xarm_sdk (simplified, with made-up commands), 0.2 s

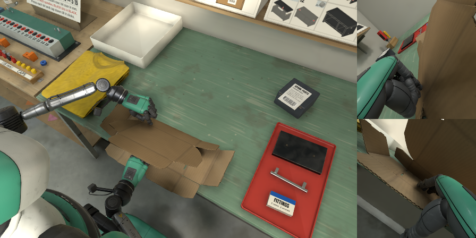R 373 47 -24, 60 12 -79, 78 13 61, 96, tips 15 -12 123, 21 106 124, 4 107 125, -13 107 122, -28 104 103. L 502 79 56, 7 -35 -94, -19 92 -35, 0, tips 21 -44 80, 17 -48 124, 6 -44 74, -10 -40 66, -23 -38 59. Base. Camera 141 -317 838, 45 33 -83, 51 -86 -6
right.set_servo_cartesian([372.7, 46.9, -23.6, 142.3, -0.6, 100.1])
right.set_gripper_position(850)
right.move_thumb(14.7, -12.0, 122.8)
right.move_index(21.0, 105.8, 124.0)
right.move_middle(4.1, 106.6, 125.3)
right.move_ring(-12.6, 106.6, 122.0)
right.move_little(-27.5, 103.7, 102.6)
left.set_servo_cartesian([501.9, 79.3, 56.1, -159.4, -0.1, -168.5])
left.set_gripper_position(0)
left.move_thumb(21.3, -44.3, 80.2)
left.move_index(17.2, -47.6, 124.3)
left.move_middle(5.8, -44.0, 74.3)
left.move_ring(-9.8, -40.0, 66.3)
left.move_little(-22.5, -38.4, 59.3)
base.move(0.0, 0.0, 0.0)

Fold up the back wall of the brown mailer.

right.set_servo_cartesian([371.3, 45.9, -31.4, 144.0, -0.5, 100.1])
right.set_gripper_position(782)
right.move_thumb(14.7, -11.8, 122.8)
right.move_index(21.0, 107.8, 122.1)
right.move_middle(4.7, 90.1, 127.1)
right.move_ring(-12.5, 106.4, 122.0)
right.move_little(-27.7, 104.9, 102.2)
left.set_servo_cartesian([502.6, 80.0, 53.8, -159.8, -0.6, -168.7])
left.move_thumb(20.7, -44.4, 80.5)
left.move_index(18.2, -43.9, 123.5)
left.move_middle(6.2, -43.8, 74.6)
left.move_little(-22.5, -38.4, 59.2)
base.move(-0.1, 0.2, 0.0)
